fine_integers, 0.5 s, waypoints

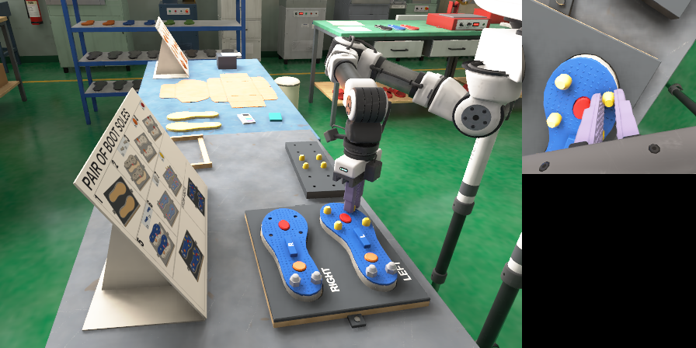R 559 187 53, -1 0 -100, -65 -76 1, 14. Base. Camera 743 902 510, 2 -88 -48, -100 -3 2
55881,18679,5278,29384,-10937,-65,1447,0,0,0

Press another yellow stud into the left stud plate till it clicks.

56005,18734,4988,29380,-10937,71,2947,18,-14,1
